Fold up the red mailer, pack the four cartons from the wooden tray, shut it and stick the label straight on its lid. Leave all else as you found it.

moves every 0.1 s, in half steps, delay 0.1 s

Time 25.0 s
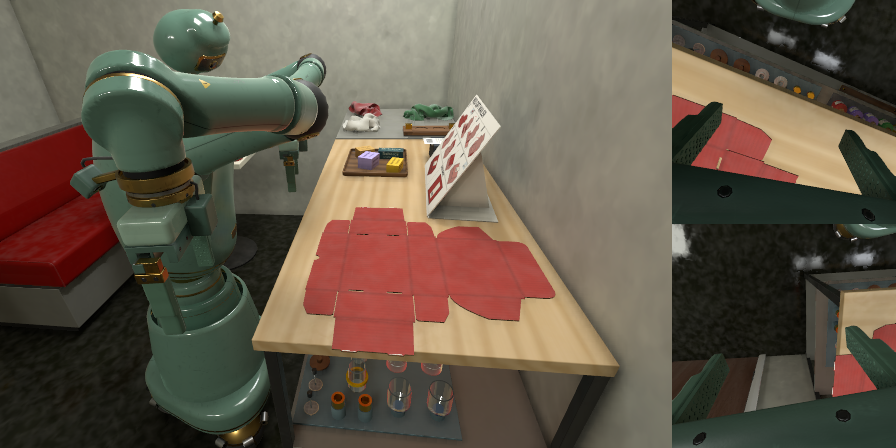C530 R458575334500600500496500600110e487535398 L470597473500600500494500600110e482536545

hold
B501495496
B505483487
R500502494 B509469476
L502500491 B512457466
R500504494 B514449461
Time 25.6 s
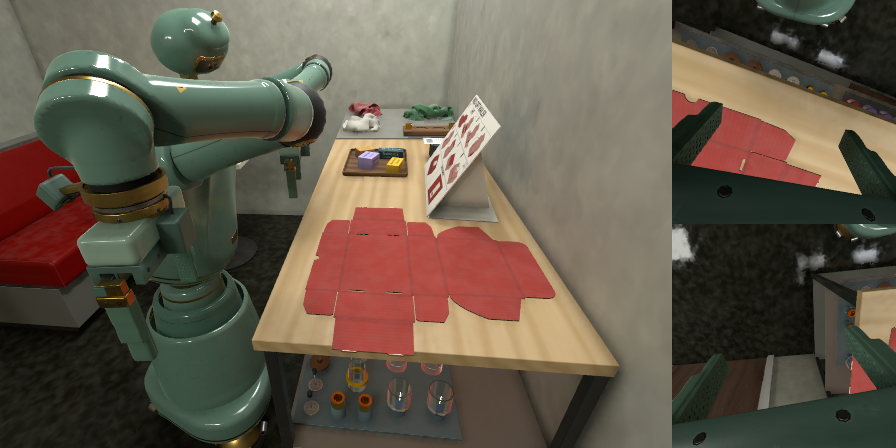C530 R454574321500600500500500600110e486535387 L473597460500600500499500600110e487536534

B514448460
B512454465
B510466473
B506481485
hold
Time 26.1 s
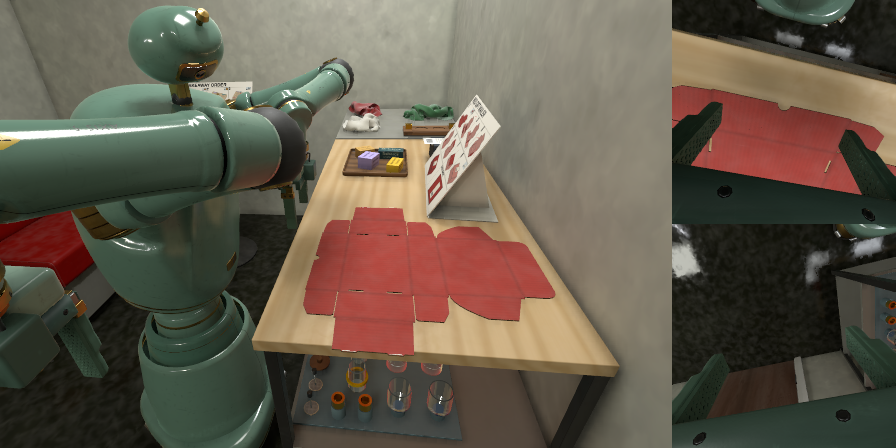C530 R441575290500600501513499599110e482535351 L478597425500600500512500599110e501536497

hold
hold
hold
L498500499
hold
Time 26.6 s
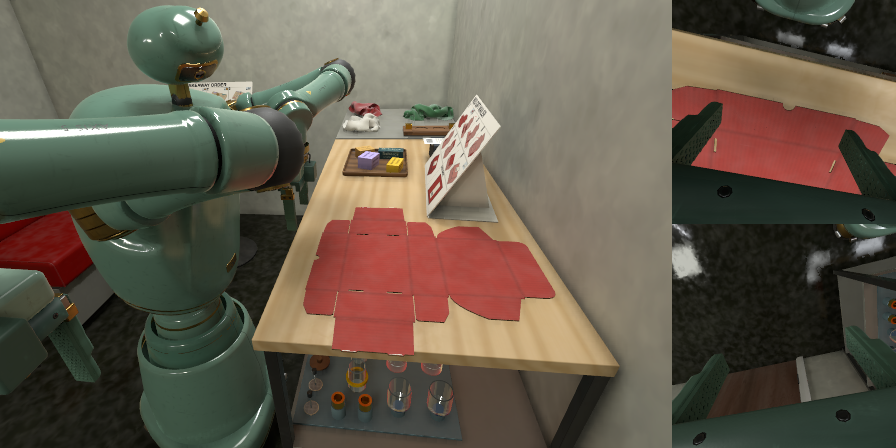C530 R441575290500600501513499599110e481535348 L478597425500600500512500599110e502536494

hold
hold
hold
R497492500 L499492502e489470501
R496478502e494490498 L496478502e469422502
R494462500e490480499 L496460502e453394502
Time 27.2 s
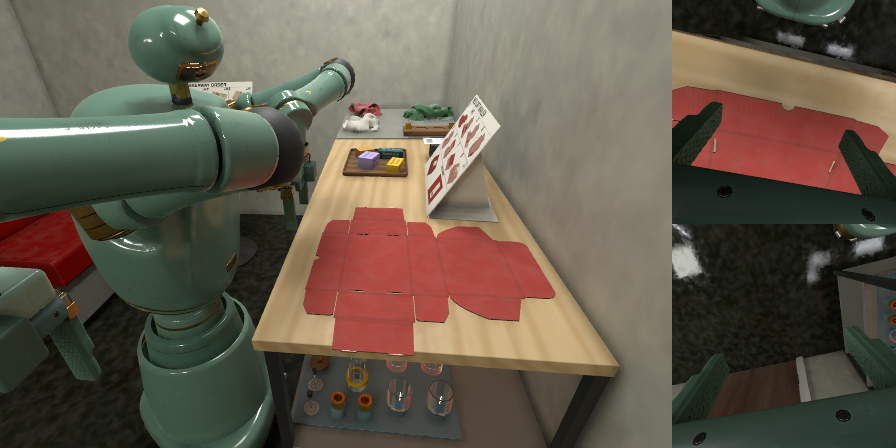C530 R441574290500600500513499599110e481534348 L478597425500600500512500599110e501534494

R494452500500500497500e487470502 L497448500e453398502
R499450502e487468502 L499450502e457412500
R503458500500500500500e490472505 L502458501e464426498
R503474500e493484505 L502474501e474444496
R503490500 Le486468498
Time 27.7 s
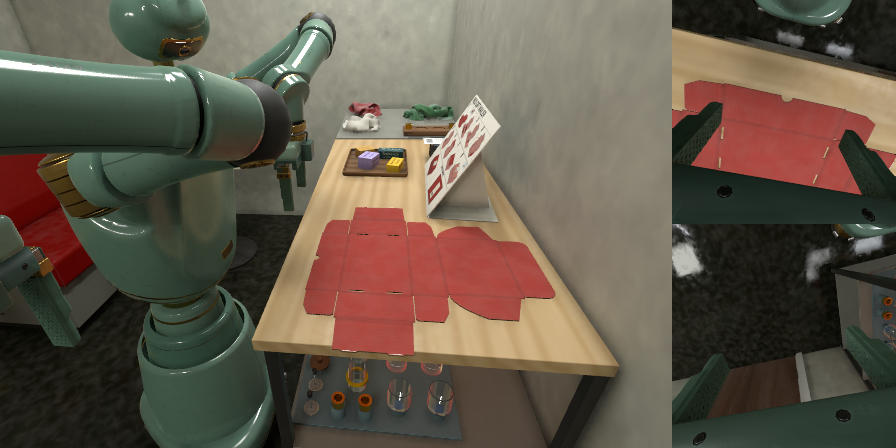C530 R441563291501600500513500599110e478527349 L478585425500600500512500599110e490509494

L500500500
hold
hold
R497498500500500500500
hold
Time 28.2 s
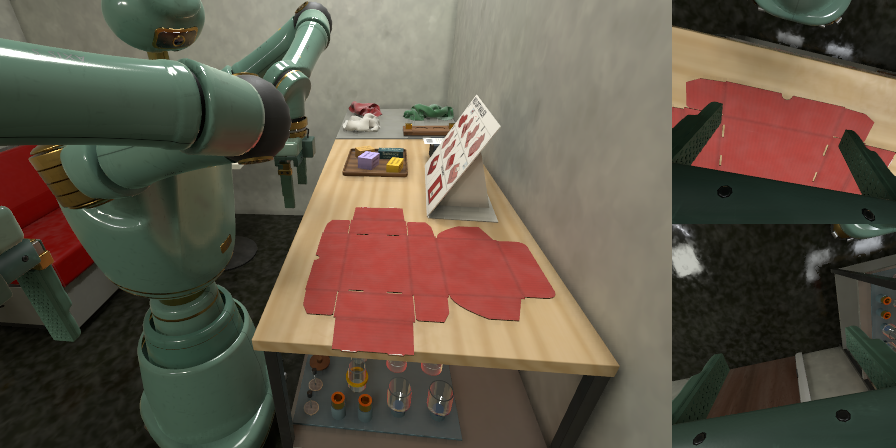C530 R441562291501600501513499599110e478526349 L478584425500600500512500599110e488505494

R497500500499500502500
R494502498497500503500
R488504495498502506500
R483508493495504509500e503534487
R480508490492504512500e506548487
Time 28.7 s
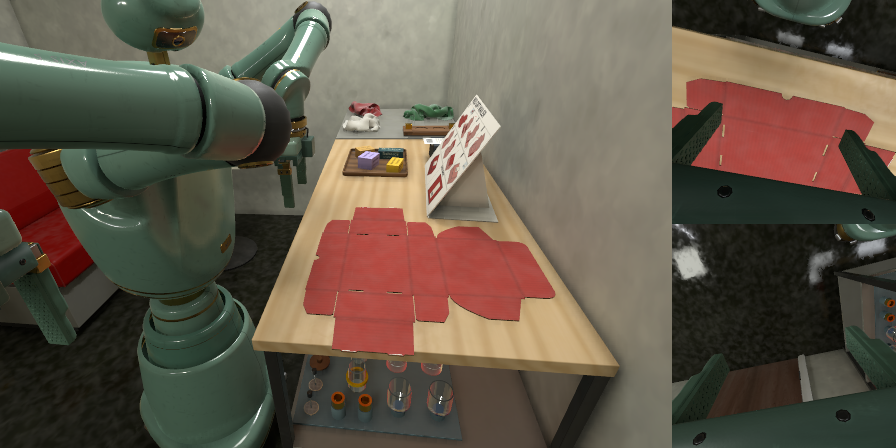C530 R439562290498600499514501599110e479530348 L478584425500600500512500599110e488505494

R476510487490502515500e505556486
R471510485487502518500e503562487
R465508482484502521500e499570483
R462504480483502522500e494578479
R460500479482500527500e487586475
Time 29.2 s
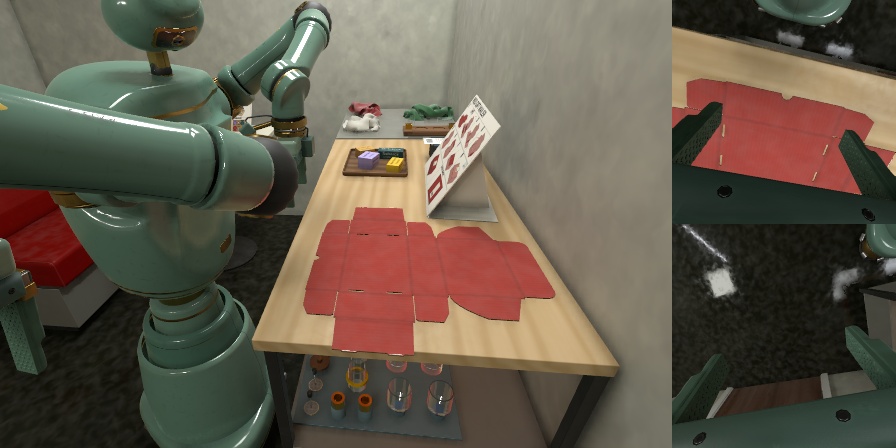C530 R433565286484598489515514598110e479544345 L478584425500600500512500599110e488505494

R460496479479496530500e482594479
R462490480478494534500e475598480
R465484480477492538500e465602480
R469478478474488541500e453604480
R476472479475482544500e442602481
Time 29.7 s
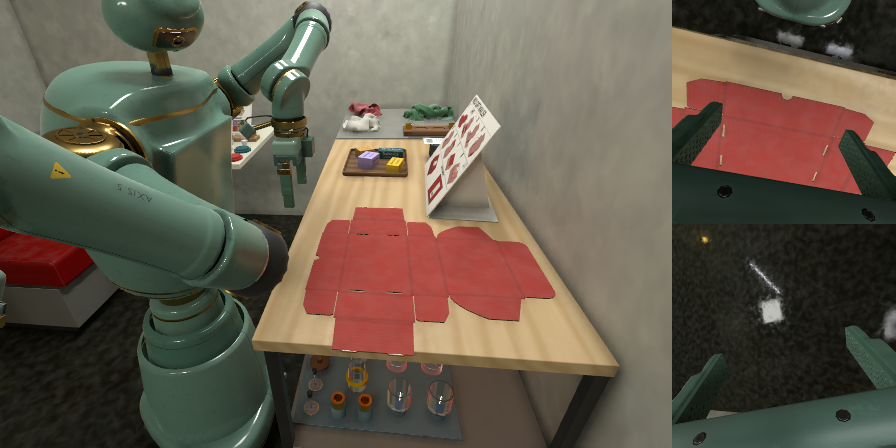C530 R423563280458585469504536593110e474568339 L478584425500600500512500599110e488505494

R486468482478478547500e432598480
R499468483479476551500e421594481
R512470484481472552500e411588483
R523474486484468555500e404578485
R535480491487466558500e398570485
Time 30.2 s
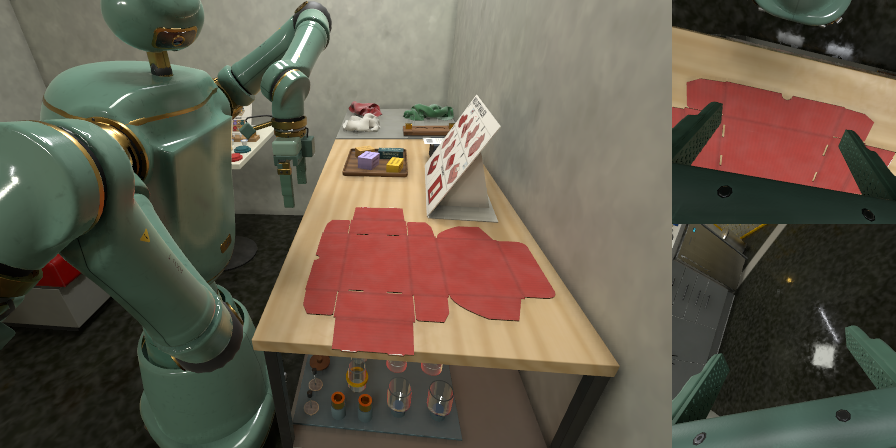C530 R422554274436547439461548579110e450598333 L478584425500600500512500599110e488505494

R545490494490464560500e394558487
R554500499494462561500e390546489
R557514505500460561500e390534489
R559528509503460561500e390524489
R559542512505462561500e393514491
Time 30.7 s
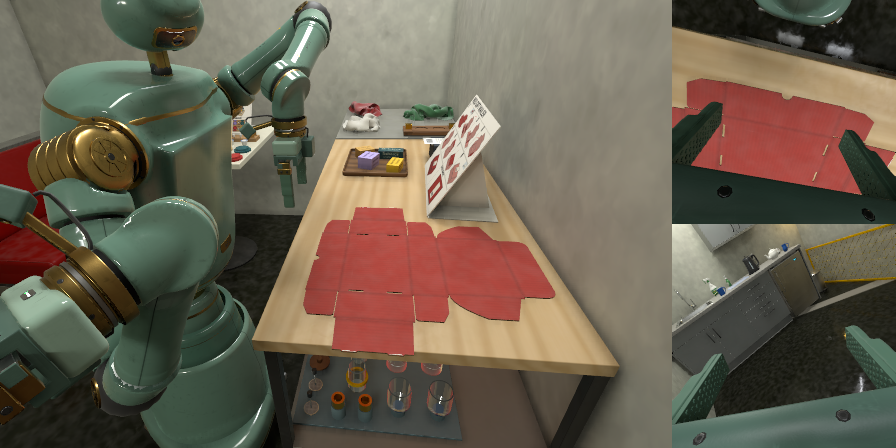C530 R436554274447508416418518554110e421610329 L478584425500600500512500599110e488505494

R555556516508464560500e399502491
R548566521512466559500e403494492
R538572523514468557500e413488493
R529576525515470553500e420482494
R520578528516474551500e429480493
